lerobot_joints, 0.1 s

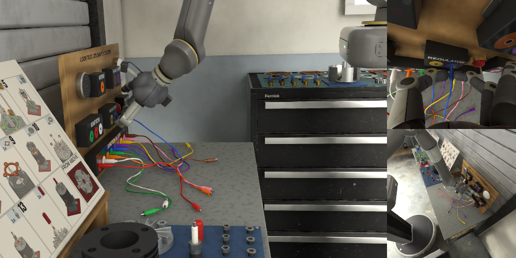R joints -14 53 -10 110 28 -34 76, 752 -2 147, 74 -16 -66, 8 -94 33, 9, tips 0 -18 158, 30 121 160, 0 15 160, -30 124 158. Torso joints 901. Base. Camera 275 1131 411, 22 -94 -24, -97 -22 -3
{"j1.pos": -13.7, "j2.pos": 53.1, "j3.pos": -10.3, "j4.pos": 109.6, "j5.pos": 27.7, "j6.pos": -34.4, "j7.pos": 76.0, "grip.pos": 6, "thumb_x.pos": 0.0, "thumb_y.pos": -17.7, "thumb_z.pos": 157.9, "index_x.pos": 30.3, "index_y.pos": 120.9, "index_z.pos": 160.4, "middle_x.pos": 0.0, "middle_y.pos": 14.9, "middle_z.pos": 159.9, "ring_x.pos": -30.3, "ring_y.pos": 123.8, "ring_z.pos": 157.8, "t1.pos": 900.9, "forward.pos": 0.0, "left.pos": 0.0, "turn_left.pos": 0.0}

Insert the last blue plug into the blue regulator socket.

{"j1.pos": -15.2, "j2.pos": 54.8, "j3.pos": -11.0, "j4.pos": 109.5, "j5.pos": 31.3, "j6.pos": -38.5, "j7.pos": 76.9, "grip.pos": 3, "thumb_x.pos": 0.0, "thumb_y.pos": -13.7, "thumb_z.pos": 157.9, "index_x.pos": 30.3, "index_y.pos": 124.8, "index_z.pos": 157.3, "middle_x.pos": 0.0, "middle_y.pos": 13.8, "middle_z.pos": 159.9, "ring_x.pos": -30.3, "ring_y.pos": 125.3, "ring_z.pos": 156.5, "t1.pos": 901.0, "forward.pos": 0.2, "left.pos": 0.0, "turn_left.pos": 0.0}
